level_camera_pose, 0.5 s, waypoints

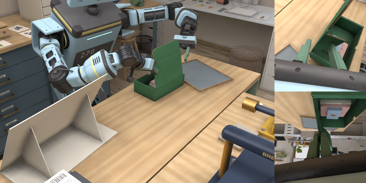R 82 655 1273, 60 61 53, -76 23 61, 5. L 220 661 1426, -27 60 -75, -92 7 38, 42. Base. Camera 808, 0 52 86, 100 0 0
R521664568560561553424523561005 L555665606473560425408507538042 B500500500

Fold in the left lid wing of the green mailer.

R521664569559561553423523560001 L552665602466560428412508547042
